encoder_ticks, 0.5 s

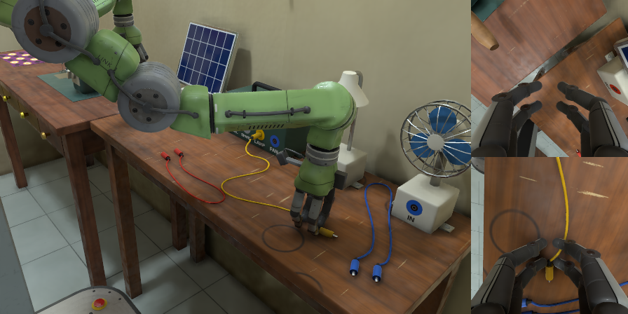R joints 36 -6 42 57 143 116 90, 414 -432 16, -1 3 -100, 96 27 0, 7, tips 19 -11 147, 18 13 147, -18 14 147, -18 -12 147. L joints 23 -27 79 53 136 125 -106, 447 355 135, 6 2 -100, 78 -63 3, 24, tips 18 20 147, 18 -20 147, -18 -20 147, -18 20 146. Torso joints 747. Base. Camera -147 -829 522, 59 66 -47, 76 -66 2
2457,1977,2522,2698,3673,3363,3074,7,19,-11,147,18,13,147,-18,14,147,-18,-12,147,2313,1740,2942,2646,3597,3472,842,24,18,20,147,18,-20,147,-18,-20,147,-18,20,146,747,0,0,2048

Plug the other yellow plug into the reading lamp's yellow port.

2457,1978,2519,2695,3675,3363,3073,0,19,-1,143,18,-2,141,-18,-1,141,-18,3,141,2313,1740,2942,2646,3597,3473,842,24,18,20,147,18,-20,147,-18,-20,147,-18,20,147,747,0,0,2048
